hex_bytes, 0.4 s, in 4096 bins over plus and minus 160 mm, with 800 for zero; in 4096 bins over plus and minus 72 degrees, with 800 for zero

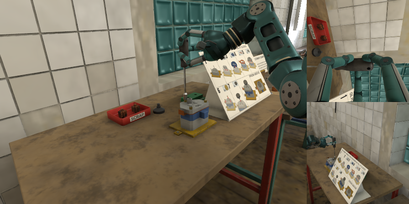R 99 55 675, -74 8 67, 34 -82 47, 31, tips 0 -21 150, 18 10 150, -26 15 150. Base. Camera 346, -3 34 94, 100 8 0

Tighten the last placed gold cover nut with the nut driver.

7E18098415BB4C2855E378007F57F5800800800800800800800800800
